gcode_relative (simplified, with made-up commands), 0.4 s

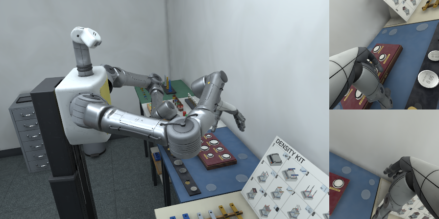R 647 -115 274, 0 0 -100, 100 0 0, 104, tips 9 -10 133, 25 112 135, 7 113 135, -11 113 131. L 499 94 69, 3 -4 -100, -91 40 -4, 29, tips 15 -20 122, 16 -82 124, 7 -47 80, -11 -43 71. Base. Camera 335 -1167 851, 4 91 -40, 100 -7 -6

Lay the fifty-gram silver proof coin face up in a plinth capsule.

T1 G91 G1 X0.2 Y-1.0 Z-0.3
T2 G91 G1 X-46.5 Y-48.4 Z-13.8 A-0.7 B0.6 C-3.0 S28.5
